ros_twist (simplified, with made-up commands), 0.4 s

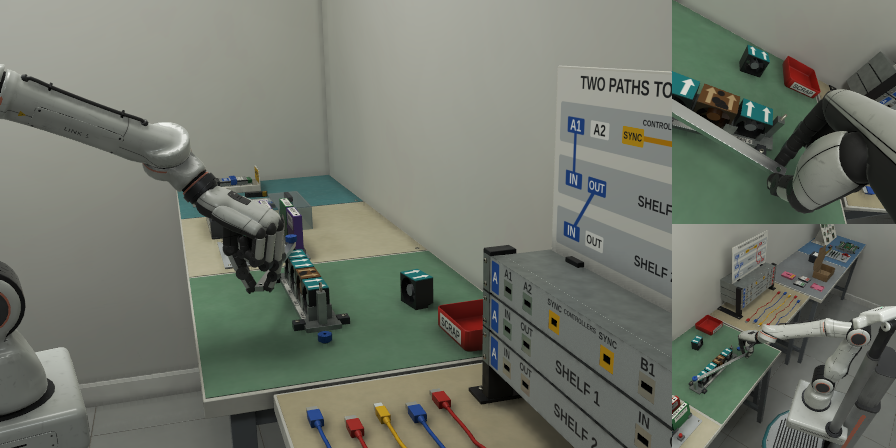R 516 -48 98, 5 -2 -100, 84 -54 5, 2, tips 21 49 176, 23 80 178, 10 64 89, -14 60 80, -31 59 73. Base. Camera 120 -1239 530, 41 88 -25, 90 -43 -4

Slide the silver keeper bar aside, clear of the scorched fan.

twist: {linear: {x: -0.039, y: 0.026, z: -0.035}, angular: {x: -0.01, y: -0.01, z: -0.15}}
gripper: {position: 0.000}
thumb: {thumb_x: 0.000, thumb_y: 0.000, thumb_z: 0.000}
index: {index_x: 0.000, index_y: 0.000, index_z: 0.000}
middle: {middle_x: 0.000, middle_y: 0.000, middle_z: 0.000}
ring: {ring_x: 0.000, ring_y: 0.000, ring_z: 0.000}
little: {little_x: 0.000, little_y: 0.000, little_z: 0.000}
cmd_vel: {linear: {x: 0.000, y: 0.000}, angular: {z: 0.000}}
